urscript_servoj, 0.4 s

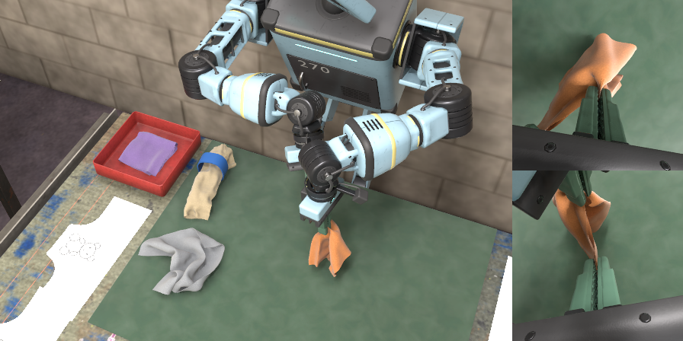R joints 120 3 -82 90 67 -78 54, 534 127 1005, 42 31 -85, 56 -83 -2, 3. L joints 138 23 -109 70 107 -90 126, 610 183 1005, 0 10 -100, 99 -14 -2, 3. Torso joints 392. Base. Camera 1405 446 2158, -58 -31 -75, -44 90 -3
servoj([2.0954, 0.0526, -1.4373, 1.5669, 1.1777, -1.3590, 0.9434]) # right
rq_move(248) # right
servoj([2.4049, 0.3953, -1.9022, 1.2283, 1.8642, -1.5751, 2.1943]) # left
rq_move(247) # left
set_torso([0.392])
set_base([0.000, 0.000, 0.0000])

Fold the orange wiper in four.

servoj([2.0628, 0.1083, -1.4544, 1.6460, 1.1676, -1.3650, 0.9639]) # right
rq_move(253) # right
servoj([2.3833, 0.3901, -1.9158, 1.2810, 1.8661, -1.5182, 2.2413]) # left
rq_move(255) # left
